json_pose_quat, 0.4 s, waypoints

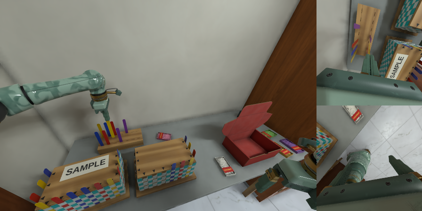R 357 -281 1038, 0 0 -100, 0 -100 0, 110. L 479 417 1044, 0 1 -100, -85 -53 0, 0. Base. Camera 146 27 1410, 80 25 -55, 30 -95 0
{"right": {"position": [0.357, -0.281, 1.038], "rotation": [0.000, 1.000, 0.000, -0.002], "gripper": 0.110}, "left": {"position": [0.479, 0.417, 1.044], "rotation": [0.003, -0.876, 0.483, 0.001], "gripper": 0.000}, "base": [0.000, 0.000, 0.000]}

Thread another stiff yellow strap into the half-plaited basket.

{"right": {"position": [0.357, -0.281, 1.037]}, "left": {"position": [0.450, 0.364, 1.122], "rotation": [0.002, -0.876, 0.483, 0.003]}}
